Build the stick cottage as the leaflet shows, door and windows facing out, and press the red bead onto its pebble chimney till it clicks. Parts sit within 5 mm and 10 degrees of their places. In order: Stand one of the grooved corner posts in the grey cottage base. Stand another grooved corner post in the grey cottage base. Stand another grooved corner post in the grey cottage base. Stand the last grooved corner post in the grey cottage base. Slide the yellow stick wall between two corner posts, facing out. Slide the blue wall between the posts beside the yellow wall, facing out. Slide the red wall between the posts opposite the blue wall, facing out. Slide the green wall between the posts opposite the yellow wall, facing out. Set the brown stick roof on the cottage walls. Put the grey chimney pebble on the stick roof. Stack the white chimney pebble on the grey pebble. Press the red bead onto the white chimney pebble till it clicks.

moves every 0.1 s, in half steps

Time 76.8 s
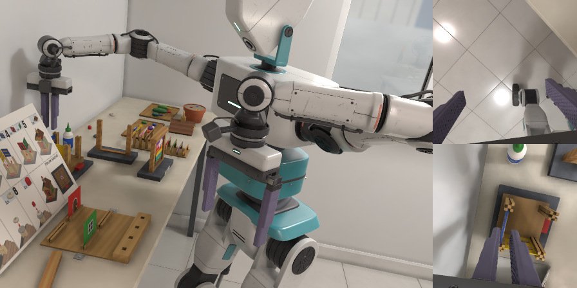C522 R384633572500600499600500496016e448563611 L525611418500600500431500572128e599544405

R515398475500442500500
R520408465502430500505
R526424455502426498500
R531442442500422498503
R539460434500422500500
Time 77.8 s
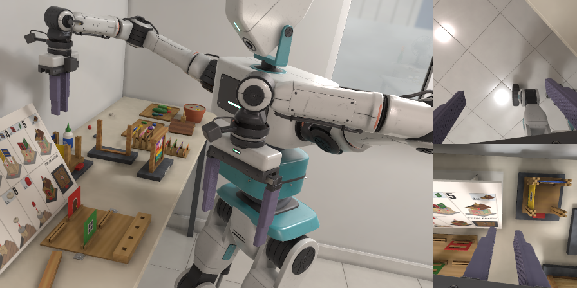C522 R404610539500600501518499598029e446552601 L525611418500600500431500573128e599544405

R544502424498422500500
R544508424498422498500
R544512424500422498500
R544520424500422500500
R544528426498422500500
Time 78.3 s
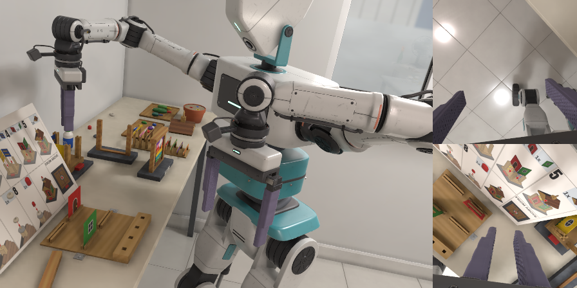C522 R416613518500600501446499584029e443551588 L525611418500600500431500572128e599544405

R541538432498422500500
R537550438500422498500e492512454
R531562444500426498500
R526576453498432500500
R520588465498444500500
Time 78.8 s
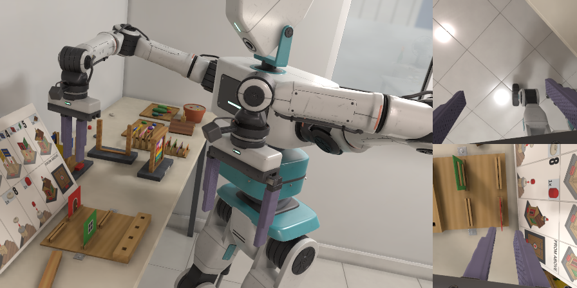C522 R425630502500600501405500531029e440556576 L525611418500600500431500572128e599544405

R515596477498460500500
R507586488498476500500
R504562496
R500534498500498500500
R500514500
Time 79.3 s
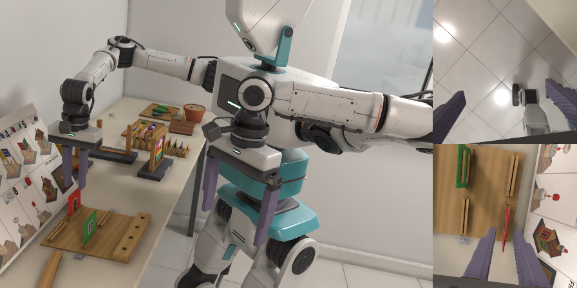C522 R426647500500600501401500515029e439565572 L525611418500600500431500572128e599544405

hold
hold
hold
R500512502498500500493
R500524504
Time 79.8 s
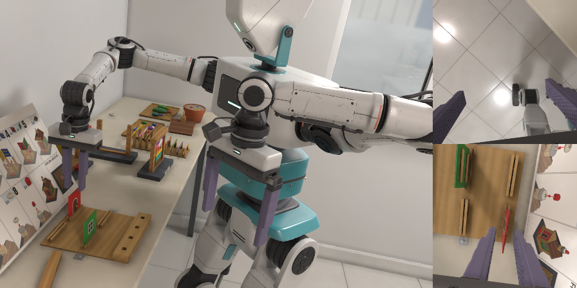C522 R426649500500600500401500515029e438565573 L526611418500600500431500572128e599544405

R500532504500502500500
R500530502
R500518500
hold
hold
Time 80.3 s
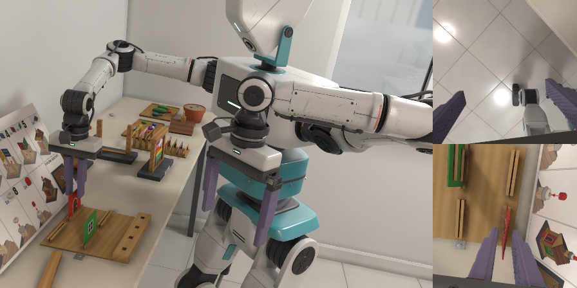C522 R426654501500600500401500516022e438568573 L525611418500600500431500572128e599544405

R500500500500500500478
Re500494496
hold
hold
hold
hold
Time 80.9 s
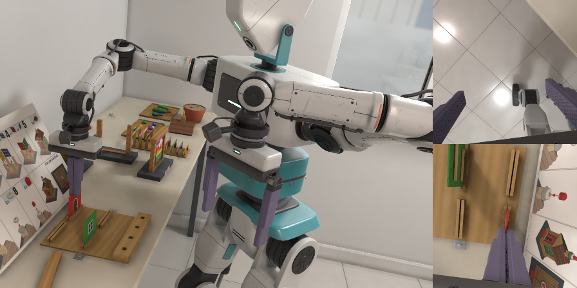C522 R426654501500600500401500516001e438567572 L526611418500600500431500573128e599544405

R500484500
R500464500
R498432504
R497410510
R493404520
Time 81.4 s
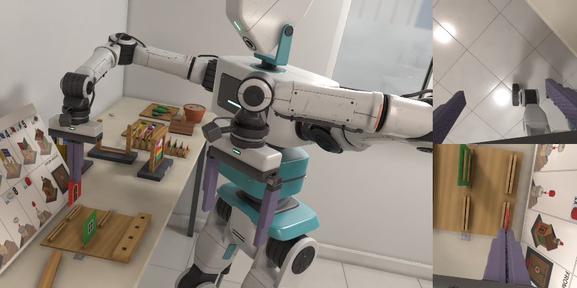C522 R426641502500600500401500516001e439562575 L525611418500600500431500572128e599544405

R490408533
R485418549
R481430561e513474551
R476446575e515482561
R470460588502498500500e518494571
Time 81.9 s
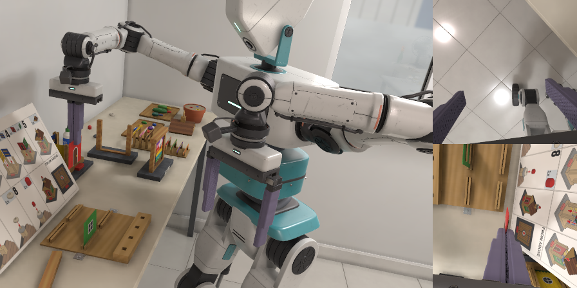C522 R421620516500600500401500516001e442554589 L526611418500600500431500572128e599544405

R467474600e520504577
R464484610
R462494616
R462502616
R462508616
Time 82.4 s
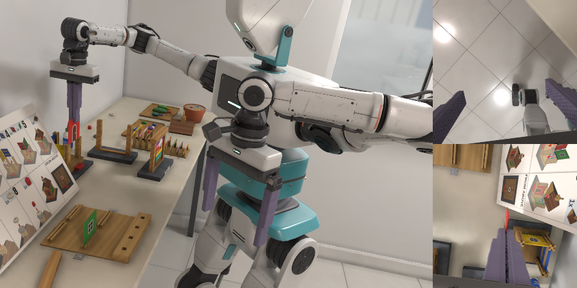C522 R411616546500600500401500515001e449559610 L525611418500600500431500572128e599544405

R462512614
R467524600
R476534579
R486538545
R495534516
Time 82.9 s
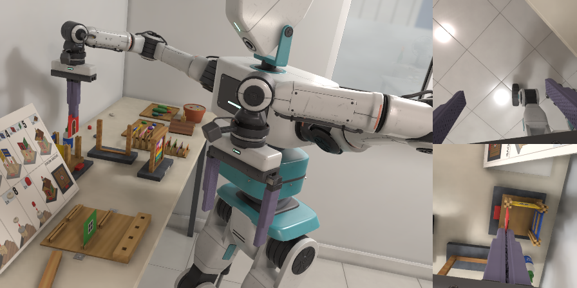C522 R404623570500600500401500515001e456566623 L525611418500600500431500572128e599544405

R498520502
hold
hold
hold
R500502498
R500504496500498500500
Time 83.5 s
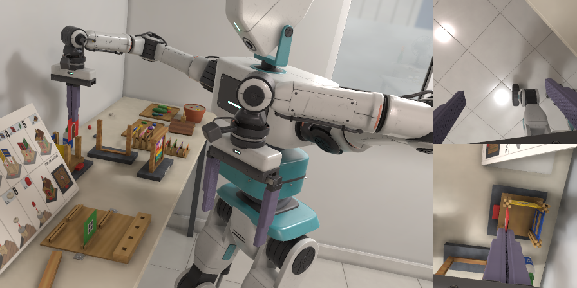C522 R404626570500600501401500515001e456567623 L525611418500600500431500572128e599544405

R502508496
R502508498
R500508500
R500510500
R500510500
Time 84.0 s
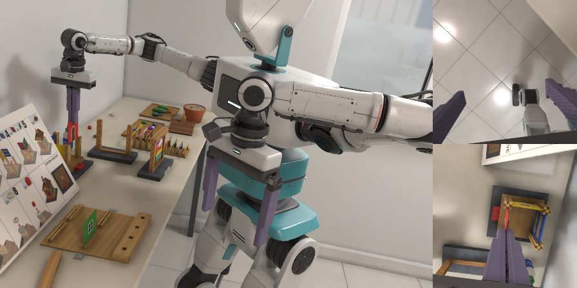C522 R404628569500600501401500515001e456567623 L525611418500600500431500572128e599544405

R500510500
hold
R500502500
hold
hold
R500512500
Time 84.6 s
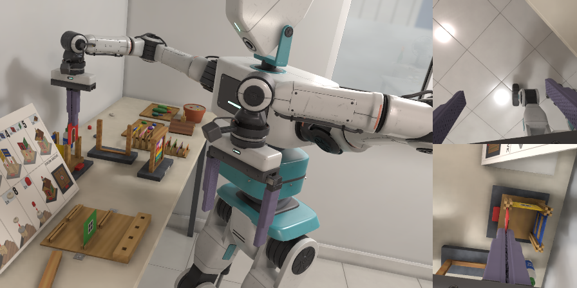C522 R404629569500600501401500515001e456567623 L525611418500600500431500572128e599544405

R500526500
R500540502
R500548502e502502502
R500550500
R500546498
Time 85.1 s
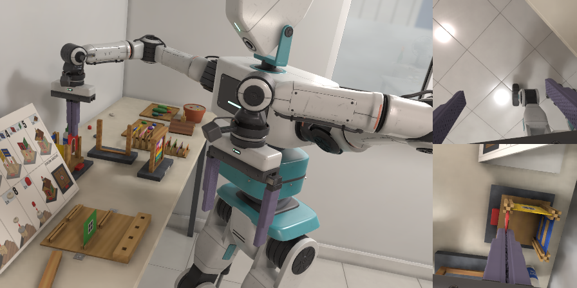C522 R404640569500600501401500515001e456569623 L525611418500600500431500572128e599544405

R502540500
R500530500
R500520500
R500512500
hold
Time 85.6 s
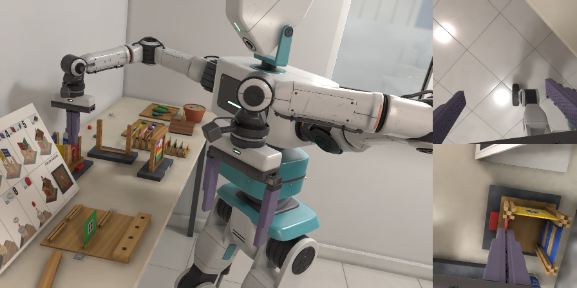C522 R404647569500600501401500515001e455570623 L525611418500600500431500572128e599544405

hold
R500500500500500500515
hold
hold
hold
hold
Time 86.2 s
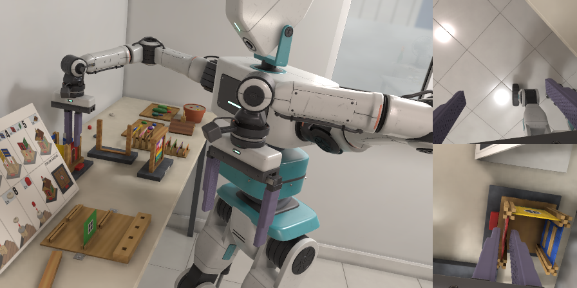C522 R404648569500600501401500515016e455570623 L525611418500600500431500572128e599544405

hold
R500498500
R500486500
R500470498
R503452490
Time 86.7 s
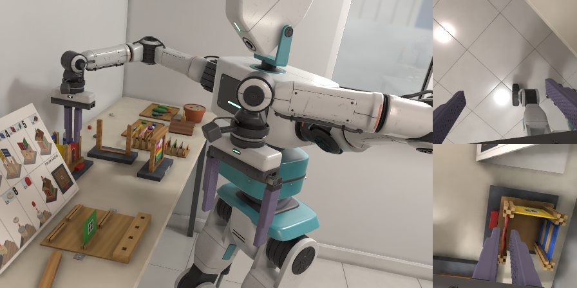C522 R404643569500600501401500515016e456570623 L525611418500600500431500572128e599544405

R509442478
R520448453
R530462428500500498504
R537472408e472474455
R543480396500500500508e469468446
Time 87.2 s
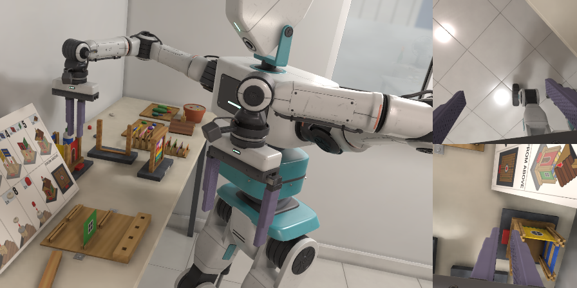C522 R411632551500600501401500515024e451565616 L525611418500600500431500572128e599544405

R546486391
R546492391500500500504
R546496389
R546498387
R546500389
